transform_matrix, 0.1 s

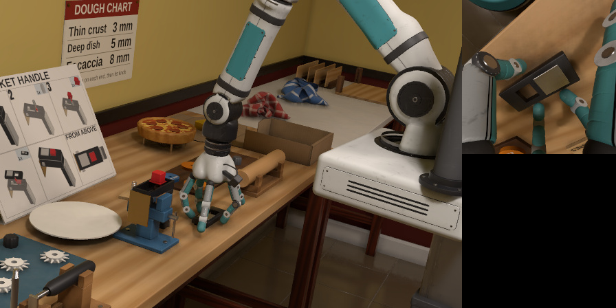R 479 30 17, 0 0 -100, 99 12 0, 60, tips 0 -39 146, 108 -35 134, 23 31 146, -23 30 146, -107 -34 134. Base. Camera -301 1357 640, 47 -83 -29, -84 -52 14
matrix: -0.120 0.993 -0.003 0.479 0.993 0.120 -0.002 0.030 -0.002 -0.003 -1.000 0.017; gripper: 0.060; thumb: 0.000 -0.039 0.146; index: 0.108 -0.035 0.134; middle: 0.023 0.031 0.146; ring: -0.023 0.030 0.146; little: -0.107 -0.034 0.134
base: 0.000 0.000 0.000

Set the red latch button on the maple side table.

index: 0.114 -0.037 0.128; ring: -0.023 0.031 0.146; little: -0.113 -0.036 0.129
